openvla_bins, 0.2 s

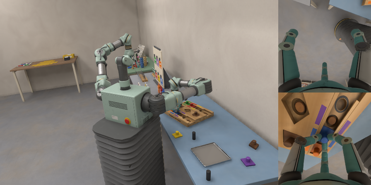R 300 144 1643, 11 92 36, -90 25 -36, 16, tips 0 -17 146, 14 8 146, -13 8 146. L -74 -239 1796, 11 92 37, 82 13 -56, 142, tips 0 82 147, 71 -41 147, -71 -41 147. Base. Camera 1648, -11 -92 -37

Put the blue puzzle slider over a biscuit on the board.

126 127 132 128 128 128 2 128 128 128 128 128 128 128 128 128 128 128 128 128 128 128 255 128 128 128 128 128 128 128 128 128 128 128 128
